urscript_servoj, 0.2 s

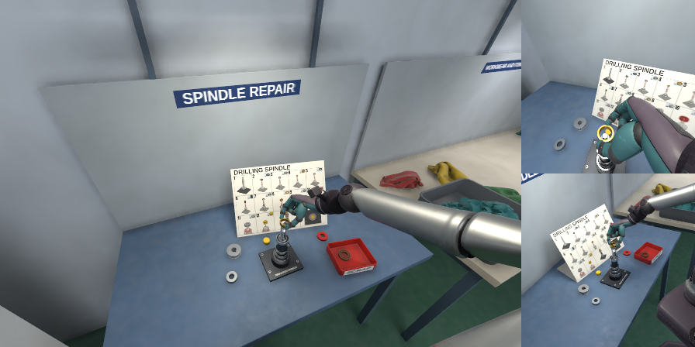R joints 61 40 73 108 9 31 -20, 501 118 238, -23 53 -82, 92 40 0, 18, tips 16 23 124, 15 67 125, 7 45 63, -10 43 57, -22 42 51. Torso joints 663. Base. Camera 29 160 765, 81 7 -58, 8 -100 0
servoj([1.0728, 0.7037, 1.2803, 1.8928, 0.1485, 0.5473, -0.3507])
rq_move(207)
set_thumb([0.016, 0.023, 0.124])
set_index([0.015, 0.067, 0.125])
set_middle([0.007, 0.045, 0.063])
set_ring([-0.010, 0.043, 0.057])
set_little([-0.022, 0.042, 0.051])
set_torso([0.663])
set_base([0.000, 0.000, 0.0000])

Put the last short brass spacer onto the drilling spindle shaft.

servoj([1.0613, 0.7166, 1.2674, 1.9010, 0.1423, 0.5284, -0.3570])
rq_move(247)
set_thumb([0.017, 0.030, 0.123])
set_index([0.016, 0.059, 0.123])
set_little([-0.021, 0.041, 0.051])
